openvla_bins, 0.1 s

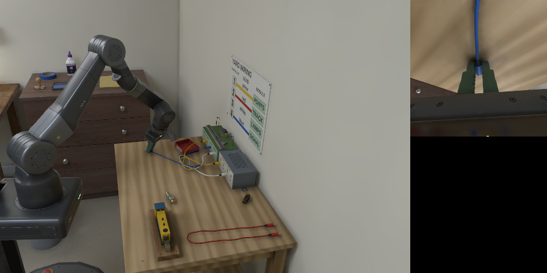R -261 61 1599, -39 72 57, -44 40 -81, 10. Base. Camera 815, 4 -89 -46

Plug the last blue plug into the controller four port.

130 123 123 128 128 128 0 128 128 128
